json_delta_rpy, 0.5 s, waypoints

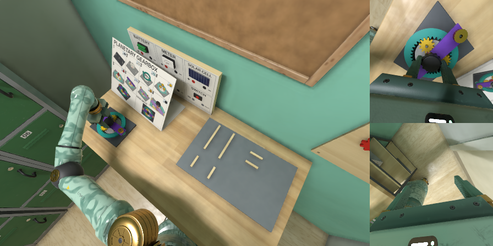R 505 -403 187, 0 0 -100, 0 -100 0, 110. L 83 753 63, 0 0 -100, 55 84 0, 47. Camera 275 229 776, 18 41 -89, 88 -46 -4

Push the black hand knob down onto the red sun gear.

{"right": {"position": {"x": 0.2, "y": 0.3, "z": -0.1}, "rotation": {"roll": 0.1, "pitch": 0.1, "yaw": -0.8}}, "left": {"position": {"x": 0.2, "y": 0.5, "z": -4.5}, "rotation": {"roll": -0.4, "pitch": 0.3, "yaw": 1.3}, "grip": 0.27}}
